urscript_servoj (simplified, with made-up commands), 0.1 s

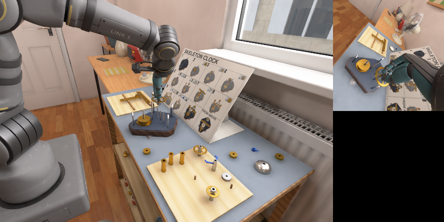R joints 37 11 34 103 33 60 -86, 462 63 171, 0 -1 -100, 38 92 -1, 4, tips 12 31 105, 20 46 106, 5 49 106. Torso joints 449. Base. Camera 220 -437 428, 42 76 -50, 88 -48 1
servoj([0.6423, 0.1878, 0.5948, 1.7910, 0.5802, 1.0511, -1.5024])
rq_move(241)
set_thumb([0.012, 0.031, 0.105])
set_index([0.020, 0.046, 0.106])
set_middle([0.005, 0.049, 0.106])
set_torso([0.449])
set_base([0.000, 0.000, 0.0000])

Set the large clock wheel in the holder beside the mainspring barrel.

servoj([0.5452, 0.1802, 0.6402, 1.7889, 0.5656, 0.9761, -1.3750])
rq_move(255)
set_thumb([0.012, 0.035, 0.104])
set_index([0.020, 0.045, 0.105])
set_middle([0.005, 0.046, 0.105])
